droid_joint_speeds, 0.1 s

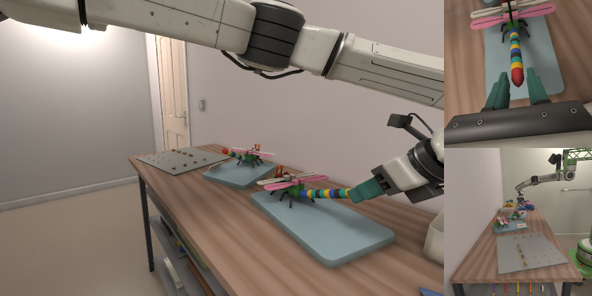R joints -16 86 111 55 -67 -103 44, 905 22 131, -7 70 -71, 100 10 0, 32. Torso joints 516. Base. Camera 517 -270 325, 27 94 -23, 96 -28 -1

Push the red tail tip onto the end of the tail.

[0.01, 0.13, -0.09, 0.09, -0.05, -0.16, 0.00, 0.66, 0.000, 0.000, 0.000, 0.00]
